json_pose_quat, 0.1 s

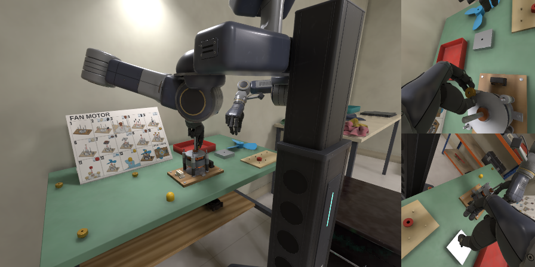R 319 -194 151, 0 0 -100, -34 94 0, 40, tips 15 19 124, 24 74 125, 6 74 125, -10 41 66, -21 39 59. L 353 28 114, -2 12 -99, -60 79 11, 16, tips 16 -29 124, 24 -59 125, 6 -60 125, -10 -41 59, -21 -40 53. Base. Camera -312 503 388, 78 -58 -26, -60 -80 -2
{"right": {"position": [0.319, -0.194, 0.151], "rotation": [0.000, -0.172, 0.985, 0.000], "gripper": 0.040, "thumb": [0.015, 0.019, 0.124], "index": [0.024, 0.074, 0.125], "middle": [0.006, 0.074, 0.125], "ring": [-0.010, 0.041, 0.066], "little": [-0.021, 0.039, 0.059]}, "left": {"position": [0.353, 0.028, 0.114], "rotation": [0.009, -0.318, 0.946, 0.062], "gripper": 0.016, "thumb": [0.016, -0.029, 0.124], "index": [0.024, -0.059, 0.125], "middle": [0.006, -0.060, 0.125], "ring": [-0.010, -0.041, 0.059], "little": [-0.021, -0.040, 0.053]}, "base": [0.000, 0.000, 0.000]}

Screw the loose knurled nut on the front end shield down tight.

{"right": {"rotation": [0.000, -0.172, 0.985, -0.001], "gripper": 0.039, "ring": [-0.010, 0.041, 0.065], "little": [-0.021, 0.039, 0.060]}, "left": {"position": [0.352, 0.028, 0.115], "rotation": [0.016, -0.162, 0.985, 0.057], "gripper": 0.001, "thumb": [0.017, -0.047, 0.118], "index": [0.022, -0.049, 0.122], "middle": [0.005, -0.052, 0.121], "ring": [-0.010, -0.041, 0.058], "little": [-0.021, -0.041, 0.052]}}
